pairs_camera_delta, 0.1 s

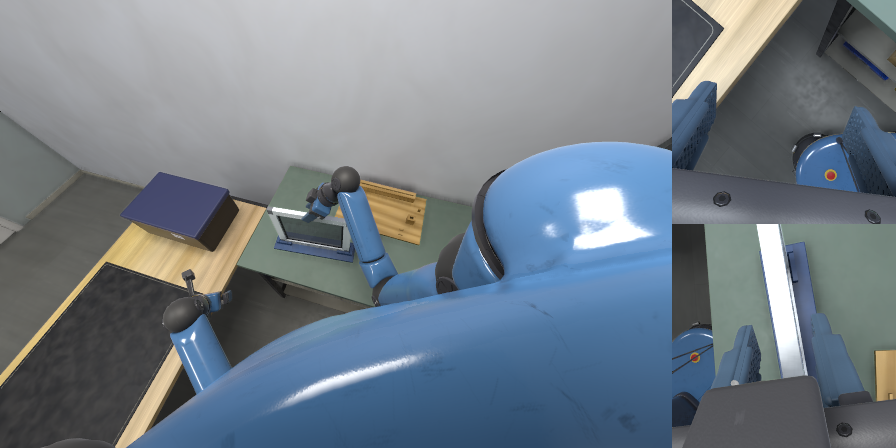R -92 -38 762, -52 33 79, 20 -85 49, 40. L -401 241 734, -23 15 96, 96 -13 25, 94. Base. Head -26 60. Camera 1720, 0 -50 -87

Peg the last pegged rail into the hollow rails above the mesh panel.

R: position x=+3 y=-12 z=-30 rotation rx=+2.5 ry=+3.9 rz=+1.2 | L: position x=+0 y=+0 z=+0 | base forward=+0 left=+0 turn_left=+0.0
